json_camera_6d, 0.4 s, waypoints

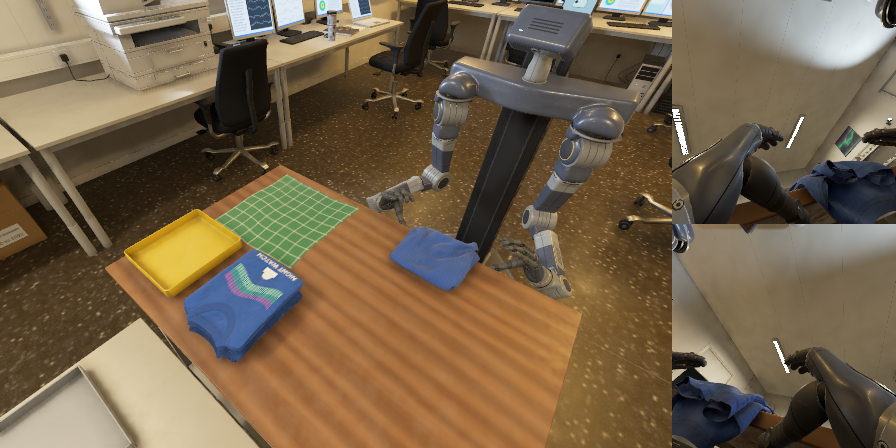R 229 -35 1064, 26 65 -72, 2 -74 -67, 96, tips 16 -12 123, 21 106 124, 4 107 125, -13 107 122, -28 104 103. L 456 90 931, -100 -4 2, -2 74 67, 96, tips 15 12 123, 21 -106 124, 4 -106 125, -13 -107 122, -28 -104 102. Base. Camera 1514, 1 -73 -68
{"right": {"position": [0.229, -0.035, 1.064], "rotation": [0.966, -0.157, 0.204, 0.020, -0.745, -0.667], "gripper": 0.096, "thumb": [0.016, -0.012, 0.123], "index": [0.021, 0.106, 0.124], "middle": [0.004, 0.107, 0.125], "ring": [-0.013, 0.107, 0.122], "little": [-0.028, 0.104, 0.103]}, "left": {"position": [0.456, 0.090, 0.931], "rotation": [0.045, -0.672, 0.739, -0.019, 0.739, 0.673], "gripper": 0.096, "thumb": [0.015, 0.012, 0.123], "index": [0.021, -0.106, 0.124], "middle": [0.004, -0.106, 0.125], "ring": [-0.013, -0.107, 0.122], "little": [-0.028, -0.104, 0.102]}, "base": [0.000, 0.000, 0.000]}

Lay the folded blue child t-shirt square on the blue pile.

{"right": {"position": [0.228, -0.017, 1.059], "rotation": [0.949, -0.056, 0.311, 0.132, -0.824, -0.552], "gripper": 0.096, "thumb": [0.016, -0.012, 0.123], "index": [0.021, 0.106, 0.124], "middle": [0.004, 0.106, 0.125], "ring": [-0.013, 0.107, 0.122], "little": [-0.028, 0.105, 0.102]}, "left": {"position": [0.440, 0.100, 0.934], "rotation": [0.053, -0.559, 0.828, -0.129, 0.818, 0.560], "gripper": 0.096, "thumb": [0.015, 0.012, 0.123], "index": [0.021, -0.106, 0.124], "middle": [0.004, -0.106, 0.125], "ring": [-0.012, -0.107, 0.122], "little": [-0.028, -0.105, 0.102]}, "base": [0.000, 0.000, 0.000]}
